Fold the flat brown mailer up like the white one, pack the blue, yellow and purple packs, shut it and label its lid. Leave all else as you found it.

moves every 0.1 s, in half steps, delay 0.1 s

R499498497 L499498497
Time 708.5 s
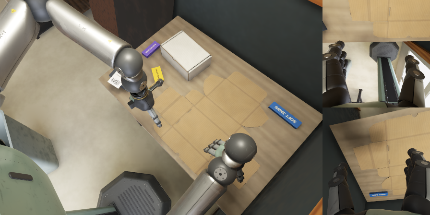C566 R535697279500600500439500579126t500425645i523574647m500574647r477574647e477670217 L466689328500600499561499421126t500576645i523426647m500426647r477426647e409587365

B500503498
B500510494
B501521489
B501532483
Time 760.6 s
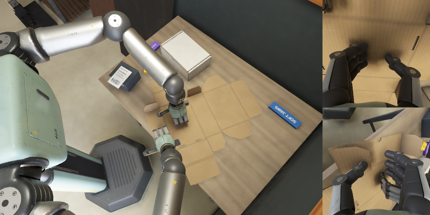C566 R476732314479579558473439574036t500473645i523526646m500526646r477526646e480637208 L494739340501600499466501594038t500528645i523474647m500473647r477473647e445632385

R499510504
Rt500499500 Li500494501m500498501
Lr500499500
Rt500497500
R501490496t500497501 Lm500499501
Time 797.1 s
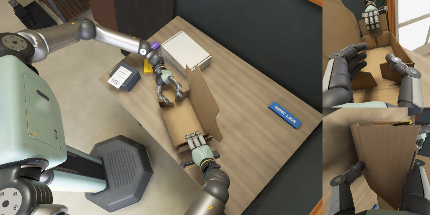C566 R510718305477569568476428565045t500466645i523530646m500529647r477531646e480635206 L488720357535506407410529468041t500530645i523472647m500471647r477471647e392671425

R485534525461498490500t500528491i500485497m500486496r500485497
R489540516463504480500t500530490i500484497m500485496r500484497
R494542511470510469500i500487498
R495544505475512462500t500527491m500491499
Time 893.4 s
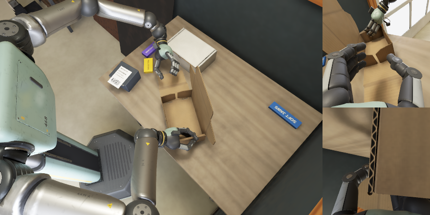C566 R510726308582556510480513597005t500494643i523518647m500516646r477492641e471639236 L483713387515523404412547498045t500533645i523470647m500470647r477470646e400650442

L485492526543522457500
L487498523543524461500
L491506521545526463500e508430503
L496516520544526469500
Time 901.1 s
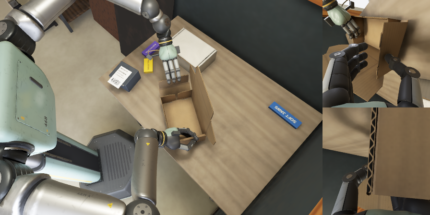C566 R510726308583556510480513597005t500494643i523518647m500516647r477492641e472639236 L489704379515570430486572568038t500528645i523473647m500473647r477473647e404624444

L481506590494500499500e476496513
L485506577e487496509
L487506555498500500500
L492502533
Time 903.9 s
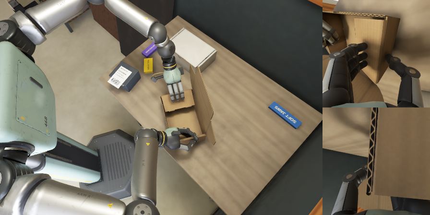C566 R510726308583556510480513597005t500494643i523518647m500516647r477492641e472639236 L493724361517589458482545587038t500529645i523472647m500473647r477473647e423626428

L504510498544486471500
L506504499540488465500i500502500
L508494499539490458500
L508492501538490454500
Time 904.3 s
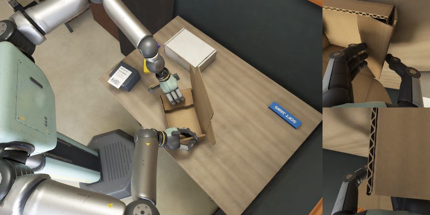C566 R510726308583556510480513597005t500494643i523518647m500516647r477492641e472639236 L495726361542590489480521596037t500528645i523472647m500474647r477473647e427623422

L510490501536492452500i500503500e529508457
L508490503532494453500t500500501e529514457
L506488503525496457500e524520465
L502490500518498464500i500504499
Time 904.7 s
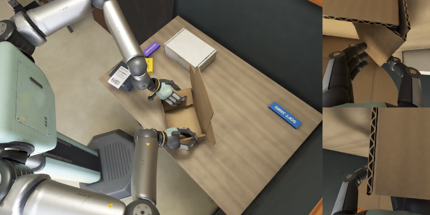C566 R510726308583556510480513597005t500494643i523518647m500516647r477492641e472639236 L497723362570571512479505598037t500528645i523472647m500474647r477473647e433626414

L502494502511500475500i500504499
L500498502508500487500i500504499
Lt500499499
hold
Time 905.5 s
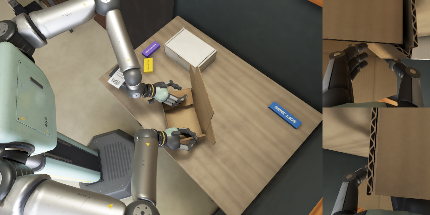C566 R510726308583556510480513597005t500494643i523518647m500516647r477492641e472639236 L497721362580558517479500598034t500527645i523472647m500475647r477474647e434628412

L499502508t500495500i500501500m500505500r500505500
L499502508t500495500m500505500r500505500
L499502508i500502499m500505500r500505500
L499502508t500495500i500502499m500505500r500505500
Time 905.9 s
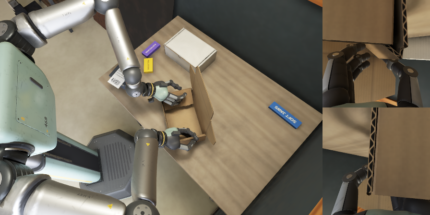C566 R510726308583556510480513597005t500494643i523518647m500516647r477492641e472639236 L497721364580558517479501598023t500521645i523468647m500481647r477480647e433627413

L499502510t500495500i500502499m500505500r500505500
L499502510i500501499m500505500r500505500
L499504508t500495500i500501499m500505500r500505500
L499504506t500495500i500501499m500505500r500505500
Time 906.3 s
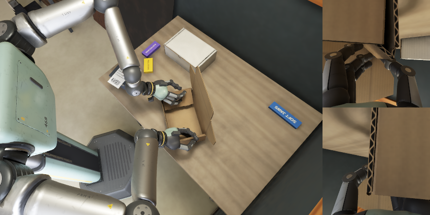C566 R510726308583556510480513597005t500494643i523518647m500516647r477492641e472639236 L497722365580558517479501598013t500517645i523463647m500486647r477486647e433626414

Li500501500m500501500r500505500
Lt500501500r500505500
Lt500501500i500501500m500501499r500505500
Li500501500r500505500
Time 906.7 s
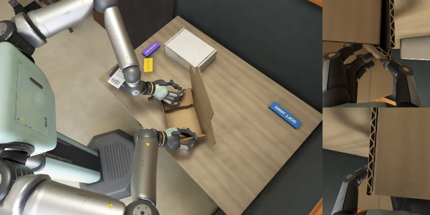C566 R510726308583556510480513597005t500494643i523518647m500516647r477492641e472639236 L497721365580557517479501598012t500515645i523462647m500485647r477491647e433626414

Lt500493498i500503500m500505499r500502499
Lm500505499
hold
hold
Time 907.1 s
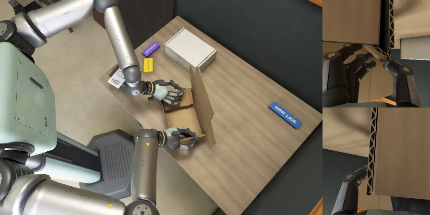C566 R510726308583556510480513597005t500494643i523518647m500516647r477492641e472639236 L497722365580557517479500598011t500513645i523462647m500484647r477494646e433626414

Lt500494497i500504499m500506498r500500499
Lm500507498r500501499
Lt500493497i500505499
hold
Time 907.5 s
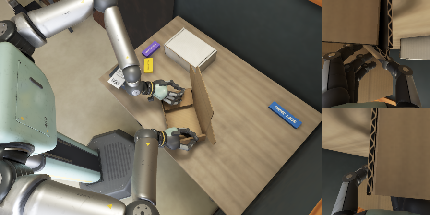C566 R510726308583556510480513597005t500494643i523518647m500516647r477492641e472639236 L497722365580557517479500598010t500512644i523463646m500484647r477495645e433626414

L500502502t500492497i500505500m500509498r500502500
Lt500491496m500509497r500502499
Lt500490496i500506500m500510497r500502499
Lt500490495i500506499m500511496r500502499
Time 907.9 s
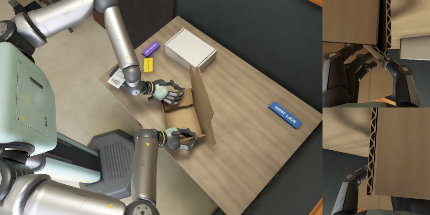C566 R510726308583556510480513597005t500494643i523518647m500516647r477492641e472639236 L497722365580557517479500598009t500510644i523465646m500484648r477496644e433626414

Lt500489495m500512495r500502499
Li500505499m500514495r500503499
Lt500490496
Lt500489495m500515494r500503499
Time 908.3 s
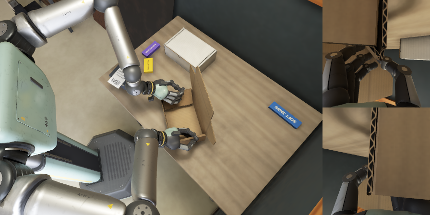C566 R510726308583556510480513597005t500494643i523518647m500516647r477492641e472639236 L497722366580557517479500598006t500508643i523469646m500485647r477499643e433626414

Lt500489495i500503500m500516494
Lt500488495i500503500m500517494r500503500
Li500505499r500503499
Lt500488494i500505499m500517494
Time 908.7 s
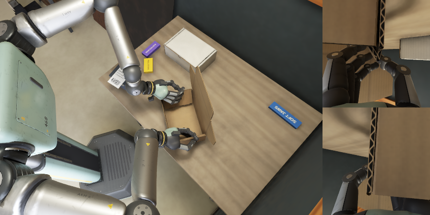C566 R510726308583556510480513597005t500494643i523518647m500516647r477492641e472639236 L497722366580557517479500598003t500506643i523472646m500485647r477502643e433626414

Lt500486493i500506499m500519493r500503499
Lm500520492r500503499
Lt500485492i500505499
Lt500484491i500505499m500521491r500503499
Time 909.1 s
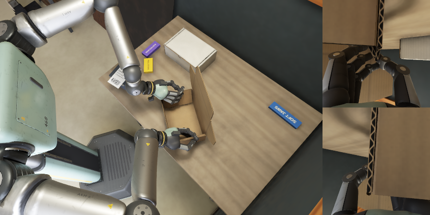C566 R510726308583556510480513597005t500494643i523518647m500516647r477492641e472639236 L497722366580558517479500598002t500505643i523474645m500486648r477505642e433626414

L500504500m500522491
L500510500t500483491i500506499
L498516500
L498522500504500502500t500482490m500523490r500502500
L500528500507500505500
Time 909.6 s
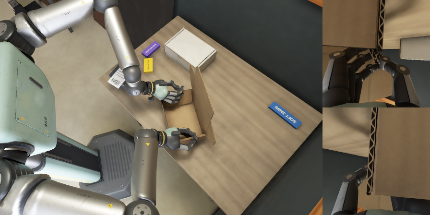C566 R510726308583556510480513597005t500494643i523518647m500516647r477492641e472639236 L497722366581557517479501598002t500505643i523475645m500486647r477507641e433626413

L498534500513500506500t500480489i500506499m500519493e511530475
L498538500515500508500
L498542500515500510500
L498546500515500510500
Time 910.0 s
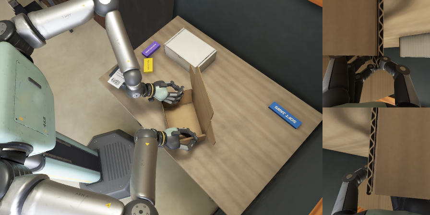C566 R510726308583555510480513597005t500494643i523518647m500516647r477492641e472639236 L497722365580555521479493598002t500505643i523476645m500485647r477508641e434630411

L498550500515500510500
L498552502513500510500
L500544502513500508500
L498534502
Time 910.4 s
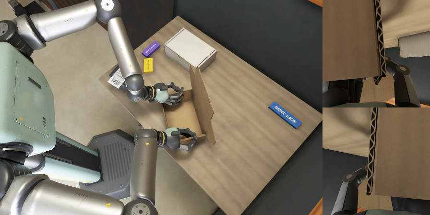C566 R510726308583555510480513597005t500494643i523518647m500516647r477492641e472639236 L497725365579555526479485597005t500507644i523477645m500484648r477510640e435636408

hold
hold
L498534502
L498538502505500507500
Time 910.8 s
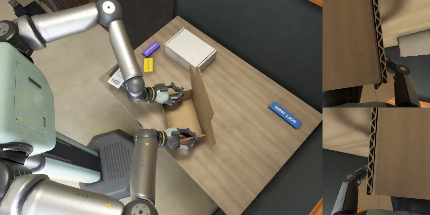C566 R510726308583555510480513597005t500494643i523518647m500516647r477492641e472639236 L497726365579554527479483596005t500507644i523477645m500484648r477510640e435637408

L498540502
L498540502503500508500
L498540502
hold
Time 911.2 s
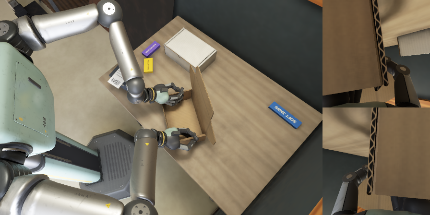C566 R510726308583555510480513597005t500494643i523518647m500516647r477492641e472639236 L497726365579554528479481596004t500507644i523479645m500485647r477511639e436637407

hold
Lt500480489i500501500m500518494r500496503
Lt500483491i500498500m500516495r500494503
Lt500486493i500496501m500514496r500493504
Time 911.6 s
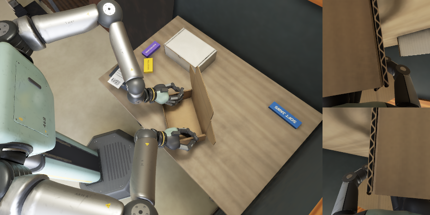C566 R510726308583555510480513597005t500494643i523518647m500516647r477492641e472639236 L497726365579554528479481596003t500507644i523480644m500486647r477511639e436638407

Lt500487494i500496501m500513496r500492505
Lt500488494i500496501r500491505
L498534504501498506500t500488494m500512496
Lt500489495i500497500
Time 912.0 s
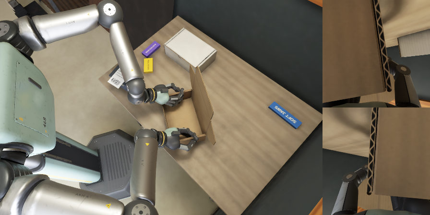C566 R510726308583555510480513597005t500494643i523518647m500516647r477492641e472639236 L497727365579554528479480596005t500509645i523476645m500486648r477510639e436638406

Lm500511497r500490506
Lt500489495
hold
Rt500514493i500487496m500489496
R498512496498498504500t500512494i500489496m500490497r500504502 L498526504497500506500
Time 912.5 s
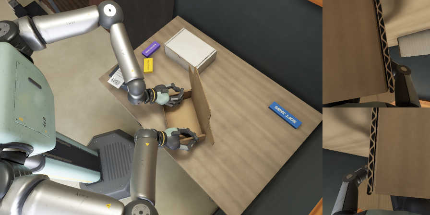C566 R510726308583555510480513597005t500494643i523518647m500516647r477492641e472639236 L497727365579554529479480596005t500509645i523473645m500487648r477511638e436639406

R498510498t500511495i500489497m500491497r500505502 L496518503493500505500
R498508498500500502500t500510496i500490497 L496510503492500503500
R498506498t500509496m500492498r500505503 L498506502492500503500
R501506494r500505503 L502504500
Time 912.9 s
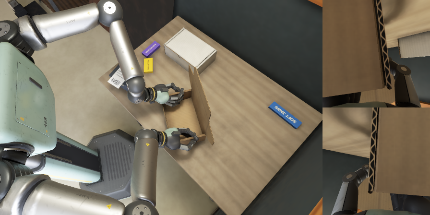C566 R510726308582556511480511597005t500494643i523518647m500516647r477493641e472638235 L497727365579556526479485597005t500509645i523473645m500486648r477509639e435636409

R503506492498502502500t500508496i500491497 L508506497498502502500
R508506487498504502500 L519506492500504500500
R512506483498506500500 L524506489500506502500e511474477
R512506483498506500500 L526506487500506502500e513476477
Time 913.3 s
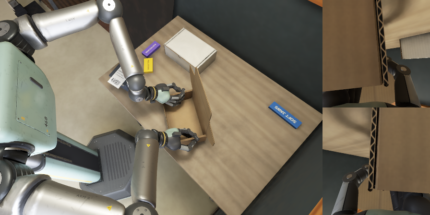C566 R511726306582556509482511598006t500494643i523519647m500517647r477493642e471639234 L500726364579556523481486597005t500509644i523473645m500486648r477509639e436632407

R510506483498506502500t500507497 L525506489500506502500t500490496r500493505e511478477
R508506487 L519506492500504502500e506488483
R505506491498502500500 L515506494500504500500
R503506492498502500500
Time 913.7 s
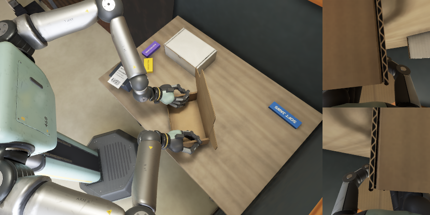C566 R514726304582556506485511598006t500494644i523519647m500517647r477493642e470640232 L504726362580557520485486598005t500508645i523473645m500486648r477509640e438628404

R500506496
hold
hold
R500504496500500502500t500504499i500495499m500496499r500502501 L502504498t500495498m500506498r500497502
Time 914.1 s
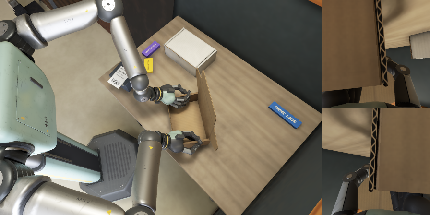C566 R514726303583556505486511598006t500494644i523519647m500517647r477494642e470640232 L505726361580556519486486598005t500508645i523473645m500486648r477509640e438628404

Rt500499500i500499500m500499500r500500499 L502502498498500502500t500499500m500501500r500499500e495508509
R500502498i500501500m500501500r500501500 L500502500496500502500t500501500i500499500m500499500e490510517
R498500500500500500500 L500498500e494508515
R496496503t500499500i500501500m500501500r500502501 L500494496498500500500t500501500i500498500m500499500r500498501
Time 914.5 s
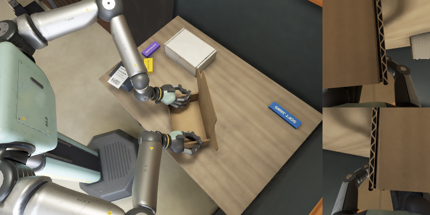C566 R514726303582557506486510598009t500492644i523520648m500518647r477493641e470640232 L505726361580557518486488598008t500510645i523473645m500484649r477509639e437630407

R495488505502500502500t500499500i500501500m500501500r500503501 L499486494498500502500t500501500i500498500m500499500r500497501
R494478501507494511500t500495500i500505500m500505500r500507502 L495476495489504507500t500505499i500495500m500495499r500493501
R490468497514488520500t500487500i500507499m500507499r500516503 L488470499480510514500t500513499i500491501m500494499r500484504e474460549
R486456496521484529500t500483500i500509499m500510499r500525504 L484460502471516523500t500518498i500488501m500492498r500475505e454458579
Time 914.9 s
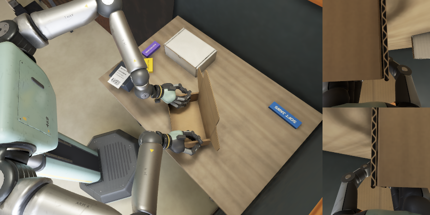C566 R513722303577562512481504598017t500488644i523524648m500522647r477500643e469634226 L504722360577563511490495599016t500515645i523469646m500481648r477503641e434625413

R485452494524482537500t500483500i500510499m500511499r500526503e468438416 L483452506462520528500t500517499i500486501m500491499r500474505
R485448492528480540500t500486500i500511500m500512500r500519502e454448414 L483448506460520530500t500513500i500486500m500490499r500476503
R487450490525478541500i500508500m500508500r500515501e453462424 L483448510462518532500t500511501i500487500m500489500r500479502
R486460480509480543500i500504500m500504500r500509501e474464461 L471460539473508539500t500511501i500487500m500489500r500482501
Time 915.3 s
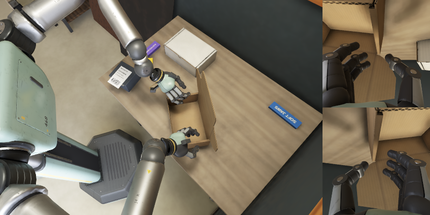C566 R510712302553577535470478593046t500471645i523535647m500534647r477525646e460623208 L500712361561577481502522598043t500531645i523453647m500470647r477474646e421615430

R487470472489484545500i500501500m500499500e500454504 L459470572487496545500i500492500
R488486466470490545500i500498500e525452545 L450486597500484548500i500497500
R488494462459492543500m500497500e538456571 L446498612512476550500
R487498456455492541500i500497500m500497500e541458592 L444502616516474550500i500502500
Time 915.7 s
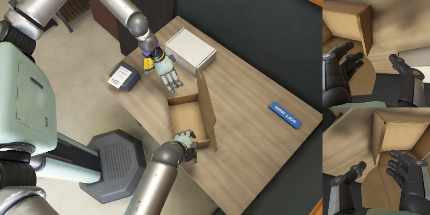C566 R506708295522595524467484593047t500469644i523535647m500533647r477530647e463613214 L490709380533593484485522596058t500539645i523446647m500463647r477463646e414607434

R484500450455494539500i500497500 L444502614516474548500i500503500
R478500435467496526500i500496500 L444500614515472540500i500503500
R473502424482498514500 L442500612512470532500i500503500e488512515
R474502428491500507500 L439502610507470523500i500503500e472518529
